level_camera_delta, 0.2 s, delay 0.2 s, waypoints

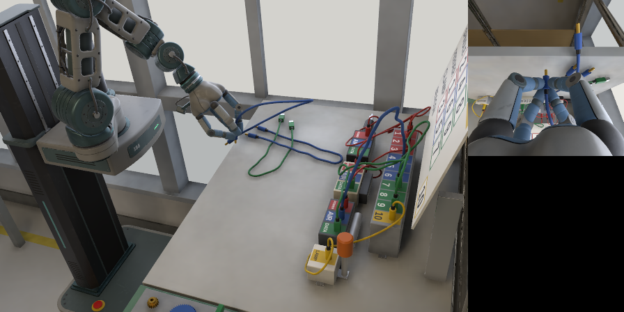R -83 711 1090, 57 79 -23, 78 -43 45, 7, tips 0 -16 157, 17 0 157, 0 10 156, -9 0 156. Base. Camera 1634, -7 59 81, 99 12 0

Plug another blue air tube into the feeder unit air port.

R510492496499500497493t500519489i470500481m500475482r526500482 B500500500
